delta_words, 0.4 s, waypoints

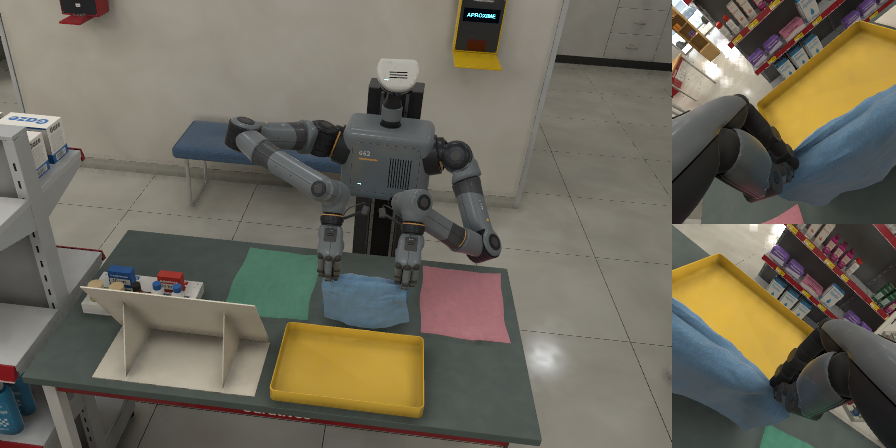R 39 1033 1322, 0 100 0, -11 0 -99, 0, tips 16 44 121, 24 53 126, 6 58 123, -13 49 121. L 222 1033 1299, -1 100 1, 13 0 99, 0, tips 14 -41 121, 23 -46 123, 6 -55 122, -13 -48 121. Base. Camera 1200, 2 55 84, 100 -4 0

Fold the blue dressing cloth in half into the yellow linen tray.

R left 10 down 1 near 31 tipaway 0t505524488i498479490m500493497r500500500 L left 9 down 2 near 32 tipaway 0t506479490i499517491m500504498r500499500 B500500500
